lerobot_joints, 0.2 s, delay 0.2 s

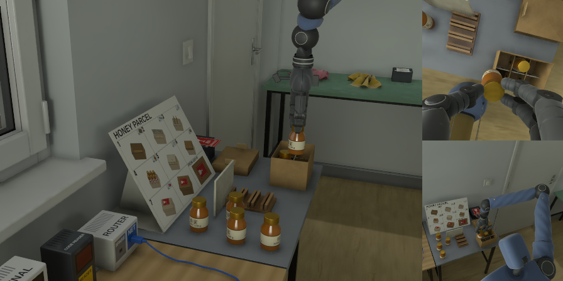R joints 113 28 -117 116 -69 10 -111, 674 -97 224, 1 -3 -100, 27 -96 3, 27, tips 0 -26 176, 15 23 177, -15 25 178. Torso joints 726. Base. Camera 349 1289 661, 38 -86 -33, -91 -41 2
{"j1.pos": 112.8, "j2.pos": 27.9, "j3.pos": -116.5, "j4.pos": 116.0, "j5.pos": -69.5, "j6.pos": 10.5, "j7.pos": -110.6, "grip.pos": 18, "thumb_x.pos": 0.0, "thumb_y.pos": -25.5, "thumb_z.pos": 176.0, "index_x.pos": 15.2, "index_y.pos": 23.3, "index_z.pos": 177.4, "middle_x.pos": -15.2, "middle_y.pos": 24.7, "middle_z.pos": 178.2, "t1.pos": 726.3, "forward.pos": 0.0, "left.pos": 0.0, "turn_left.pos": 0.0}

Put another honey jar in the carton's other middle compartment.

{"j1.pos": 114.2, "j2.pos": 35.2, "j3.pos": -120.0, "j4.pos": 117.5, "j5.pos": -69.8, "j6.pos": 8.8, "j7.pos": -121.9, "grip.pos": 8, "thumb_x.pos": 0.0, "thumb_y.pos": -12.7, "thumb_z.pos": 171.9, "index_x.pos": 15.2, "index_y.pos": 15.8, "index_z.pos": 175.2, "middle_x.pos": -15.2, "middle_y.pos": 13.3, "middle_z.pos": 175.1, "t1.pos": 725.6, "forward.pos": 0.0, "left.pos": 0.0, "turn_left.pos": 0.0}
